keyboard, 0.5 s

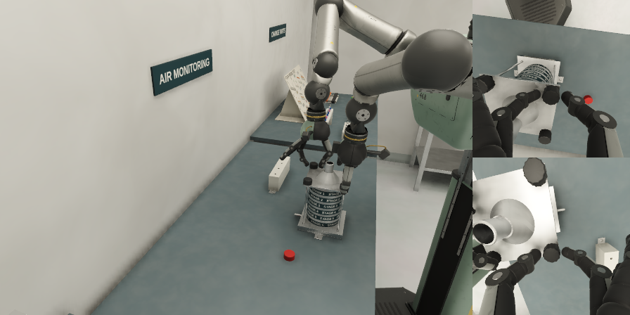R 254 488 978, 3 100 -8, -89 7 46, 30, tips 0 -24 145, 23 102 129, 0 24 147, -23 101 131. L 315 490 837, -2 100 8, -32 7 -94, 31, tips 0 25 145, 23 -103 129, 0 -24 147, -23 -103 129. Base. Camera 681, 0 43 90, 100 1 0

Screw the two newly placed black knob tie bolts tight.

R> f1 e6 x22 thumb 0 5 0 middle 0 -9 -1 L> e6 x23 thumb 0 -8 -1 middle 0 9 -1
